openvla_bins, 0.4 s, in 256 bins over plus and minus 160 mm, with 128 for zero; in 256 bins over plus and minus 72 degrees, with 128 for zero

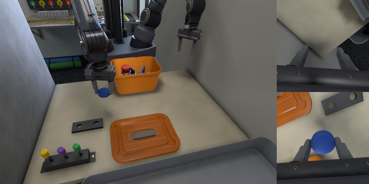R -153 -4 645, -1 77 64, -100 -5 4, 54. L 269 -238 835, -1 77 64, -82 -38 44, 65. Base. Camera 557, 1 -77 -64

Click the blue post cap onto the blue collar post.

182 65 162 128 128 128 104 128 128 128 128 128 128 151 128 128 128
